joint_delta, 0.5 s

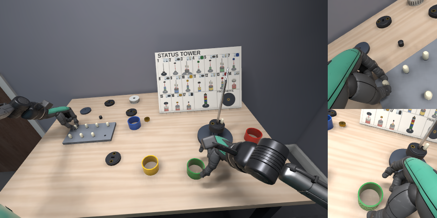R joints 58 34 -66 118 35 -65 70, 459 54 834, -9 40 -91, 97 24 0, 49, tips 15 3 125, 16 90 125, 7 44 74, -10 40 66, -21 39 59. L joints 47 85 -58 59 132 -41 -30, 478 643 793, 6 -27 -96, -97 -24 0, 0, tips 15 -35 125, 17 -58 126, 6 -44 70, -10 -41 62, -21 -40 55. Torso joints 202. Base. Head 22 28. Camera 162 35 1263, 72 33 -61, 37 -93 -7

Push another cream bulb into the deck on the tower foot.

R500501500501500500500501t500499500i500500500m500499500r500500500l499500500 L509519506526480493529499t501492498i501510497m500500495r500499496l500499498 E500500
